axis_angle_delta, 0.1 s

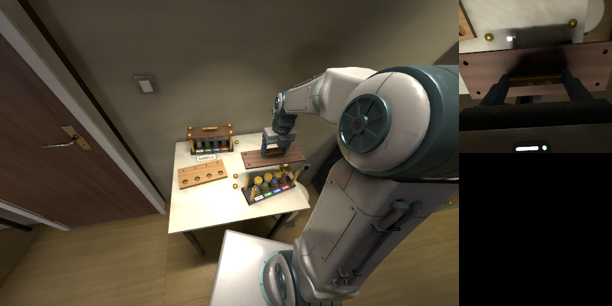R 462 80 221, 0 -1 -100, 39 -92 0, 84. Base. Head 13 48. Camera 1 167 693, 65 15 -74, 22 -98 0

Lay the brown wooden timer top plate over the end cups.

position: -2.5 -0.8 -1.4; rotation: 0.00 0.00 1.00 10.5; gripper: 7.8
base: 0.0 0.0 0.0
